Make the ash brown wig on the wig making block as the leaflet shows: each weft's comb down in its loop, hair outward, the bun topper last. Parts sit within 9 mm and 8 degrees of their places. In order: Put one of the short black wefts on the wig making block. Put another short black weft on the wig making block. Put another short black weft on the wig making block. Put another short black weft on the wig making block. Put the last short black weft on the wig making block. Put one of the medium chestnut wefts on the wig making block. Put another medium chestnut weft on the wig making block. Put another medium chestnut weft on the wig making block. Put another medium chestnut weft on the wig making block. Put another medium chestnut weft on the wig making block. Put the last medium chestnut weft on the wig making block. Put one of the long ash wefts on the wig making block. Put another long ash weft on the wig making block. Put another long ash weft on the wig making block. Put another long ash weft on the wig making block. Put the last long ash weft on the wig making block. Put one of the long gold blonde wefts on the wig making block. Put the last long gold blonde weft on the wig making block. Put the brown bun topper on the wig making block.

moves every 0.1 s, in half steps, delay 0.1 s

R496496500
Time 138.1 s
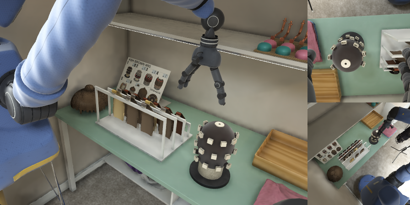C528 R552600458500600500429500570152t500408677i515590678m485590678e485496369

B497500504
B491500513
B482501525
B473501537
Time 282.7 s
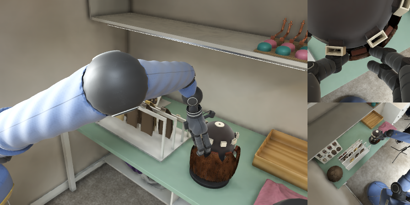C528 R558662455525596512530505405035t500471677i515528678m485528678e484547351

R481470488
R481472488
R485476490
R491486495
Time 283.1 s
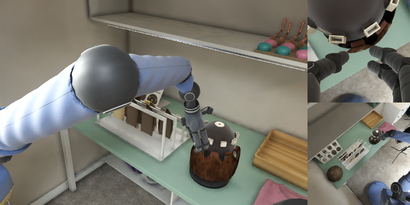C528 R554656452525596512530504405035t500471677i515528678m485528678e480544348

hold
hold
R488488515502510502500t500496500i500504500m500504500
R476480529503520504500
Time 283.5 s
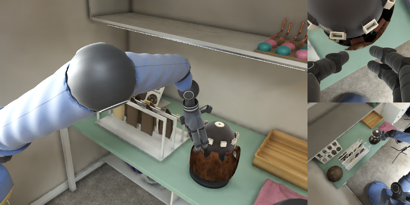C528 R554655452525596512529505404035t500471677i515528678m485528678e480544349

R467474542505528507500t500496500m500504500
R463470556507534509500
R459464572509542511500
R455460583508548513500
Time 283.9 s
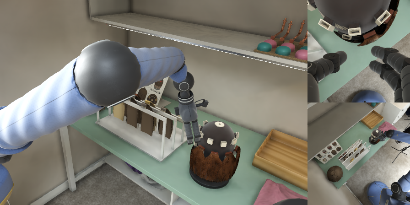C528 R547649463523597511506510401043t500466677i515532678m485532678e484544356

R450458595510554513500
R452456597511556511500
R452462597511554511500
R454470595511554511500
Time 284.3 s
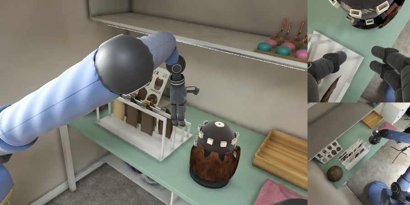C528 R536641483518598511465516408044t500466677i515532678m485532678e489544372

R454480593511554511500
R457488589511552509500
R457494589511552509500e498480580
R455500589511552509500e492476584
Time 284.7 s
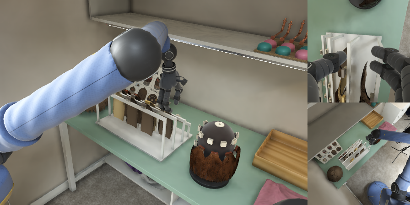C528 R527638504515598511430518431044t500466677i515532678m485532678e491542390

R453502591511550507500
R455508587511550509500
R457510585511552509500
R457510585511550507500
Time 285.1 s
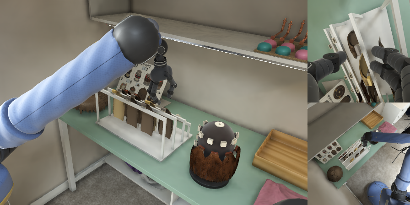C528 R518640524513599512408516464044t500466677i515532678m485532678e491541407

R453510589511550507500
R453510587511552509500
R453512587513552510500
R453514585513552508500
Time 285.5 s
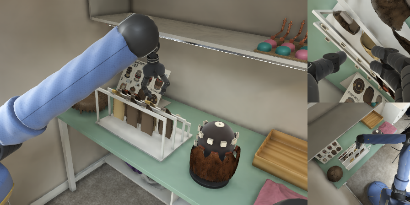C528 R508643544511598514401511504044t500466677i515532678m485532678e491542425

R451516585513552508500
R449516586513550510500
R449518584513552510500
R447520584513552510500
